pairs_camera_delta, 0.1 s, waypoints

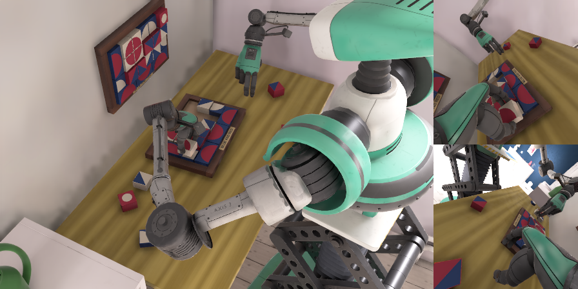R 117 -195 1555, -2 69 72, -24 70 -68, 57, tips 15 11 125, 24 82 126, 6 83 125, -10 40 66, -21 39 60. L -84 -3 1337, -1 70 71, -43 64 -64, 39, tips 15 -18 124, 24 -72 126, 6 -72 125, -10 -42 56, -22 -42 51. Base. Camera 1045, 1 -70 -72

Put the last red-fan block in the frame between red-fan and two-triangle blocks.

R: position x=+62 y=-15 z=+28 rotation rx=+0.2 ry=-16.3 rz=-18.1 grip=+1 thumb thumb_x=+0 thumb_y=-1 thumb_z=+0 index index_x=+0 index_y=+1 index_z=+0 middle middle_x=+0 middle_y=+1 middle_z=+0 ring ring_x=+0 ring_y=+0 ring_z=+0 little little_x=+0 little_y=+0 little_z=-2 | L: position x=-1 y=-60 z=+58 rotation rx=+0.4 ry=-1.6 rz=-1.6 grip=-14 thumb thumb_x=+1 thumb_y=-14 thumb_z=-2 index index_x=-1 index_y=+7 index_z=-1 middle middle_x=-1 middle_y=+7 middle_z=-2 ring ring_x=-1 ring_y=+0 ring_z=+0 little little_x=+0 little_y=+0 little_z=+0 | base forward=+0 left=+0 turn_left=+0.0
